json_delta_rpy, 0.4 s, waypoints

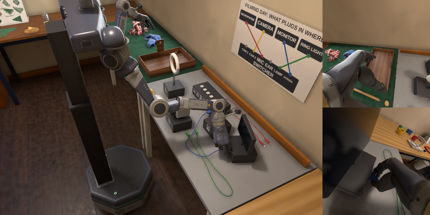R 512 -532 45, 19 -8 -98, -40 -91 0, 14, tips 15 32 124, 23 61 125, 6 61 124, -10 43 56, -22 41 51. L 440 330 361, 24 -34 -91, -82 -57 0, 96, tips 15 12 123, 21 -106 124, 4 -106 125, -13 -107 122, -28 -104 102. Base. Camera -93 -1088 1011, 30 68 -67, 91 -41 -1

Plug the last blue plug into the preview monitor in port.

{"right": {"position": {"x": 9.5, "y": -3.9, "z": 1.0}, "rotation": {"roll": -1.6, "pitch": -3.1, "yaw": -2.3}, "grip": 0.00, "thumb": {"thumb_x": 5.7, "thumb_y": 38.0, "thumb_z": -19.1}, "index": {"index_x": -2.9, "index_y": -19.5, "index_z": -8.2}, "middle": {"middle_x": -1.3, "middle_y": -17.8, "middle_z": -9.0}, "ring": {"ring_x": -0.1, "ring_y": 0.3, "ring_z": -0.2}, "little": {"little_x": 0.6, "little_y": -0.4, "little_z": 0.5}}, "left": {"position": {"x": 0.2, "y": 0.3, "z": -0.2}}, "base": {"forward": 0.1, "left": 0.0, "turn_left": 0.0}}
